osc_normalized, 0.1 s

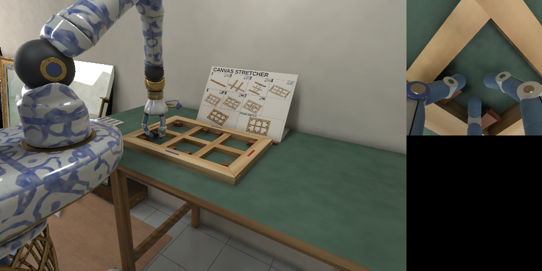R 464 61 26, 0 -1 -100, -97 -24 1, 28, tips 0 -21 147, 20 11 147, -20 12 146. Base. Camera -218 -581 404, 79 49 -38, 54 -84 3

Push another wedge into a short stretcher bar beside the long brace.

[0.001, 0.008, 0.002, 0.000, 0.000, 0.000, 0.60, 0.000, 0.000, 0.000, 0.000, 0.000, 0.000, 0.000, 0.000, 0.000, 0.000, 0.000, 0.000]
